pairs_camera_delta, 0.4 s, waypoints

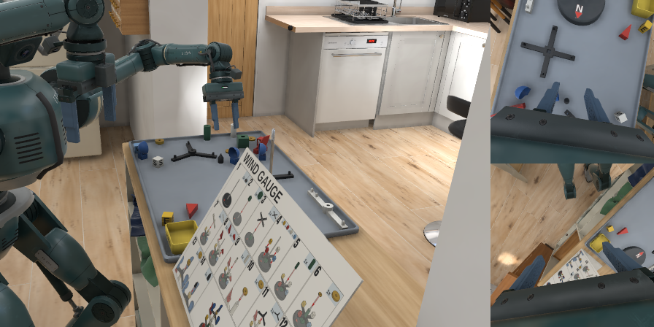R -277 -71 877, -4 91 41, 28 -39 88, 110. L -55 -111 1396, 10 99 1, -95 10 -31, 48. Base. Camera 1450, 4 -91 -41

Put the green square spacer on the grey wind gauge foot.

R: position x=+0 y=+0 z=+0 | L: position x=+22 y=-6 z=+74 rotation rx=-4.7 ry=-33.4 rz=-21.0 | base forward=+0 left=+0 turn_left=+0.0
